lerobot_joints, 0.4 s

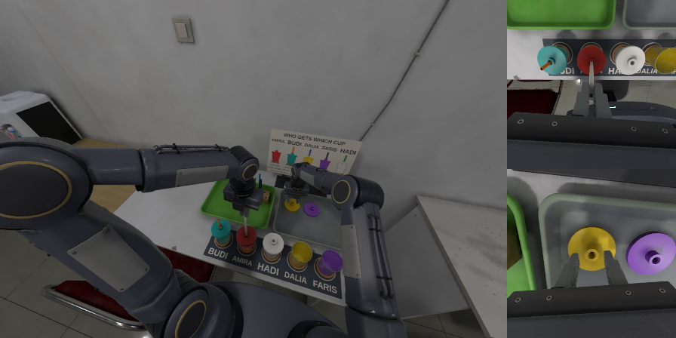R joints -14 74 0 55 -22 58 17, 611 -35 48, 0 0 -100, 17 -99 0, 36. L joints -13 9 13 117 -22 65 32, 339 134 286, 0 0 -100, -9 -100 0, 6. Torso joints 526. Base. Camera 52 23 789, 69 19 -70, 27 -96 0
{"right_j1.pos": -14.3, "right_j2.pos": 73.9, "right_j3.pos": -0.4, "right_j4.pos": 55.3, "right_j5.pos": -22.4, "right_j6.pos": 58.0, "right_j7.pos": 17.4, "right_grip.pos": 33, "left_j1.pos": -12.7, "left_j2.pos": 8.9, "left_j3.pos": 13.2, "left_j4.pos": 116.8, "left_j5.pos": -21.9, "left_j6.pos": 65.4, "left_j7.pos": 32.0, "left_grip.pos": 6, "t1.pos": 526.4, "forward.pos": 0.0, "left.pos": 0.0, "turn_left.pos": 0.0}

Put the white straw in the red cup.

{"right_j1.pos": -13.9, "right_j2.pos": 75.1, "right_j3.pos": -0.5, "right_j4.pos": 54.9, "right_j5.pos": -22.6, "right_j6.pos": 57.0, "right_j7.pos": 17.4, "right_grip.pos": 33, "left_j1.pos": -11.5, "left_j2.pos": 14.8, "left_j3.pos": 11.0, "left_j4.pos": 122.4, "left_j5.pos": -26.5, "left_j6.pos": 54.0, "left_j7.pos": 35.0, "left_grip.pos": 0, "t1.pos": 526.4, "forward.pos": -0.1, "left.pos": 0.0, "turn_left.pos": 0.0}
